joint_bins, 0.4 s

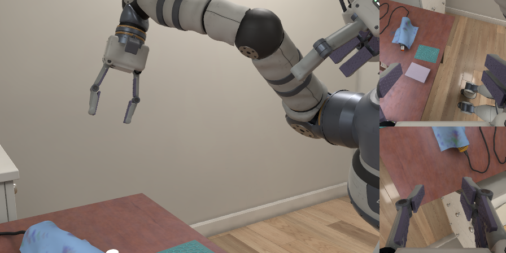R joints 156 -18 -83 83 76 -97 43, 488 -359 989, 35 11 -93, 91 -29 31, 60. L joints 150 47 112 110 129 74 7, 336 40 1086, 19 -71 -68, -96 -29 4, 120. Torso joints 339. Camera 790 442 1130, -51 -84 -20, -85 52 -1

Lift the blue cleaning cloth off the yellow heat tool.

121 122 144 103 129 146 132 119 129 128 128 128 128 128 128 255 128
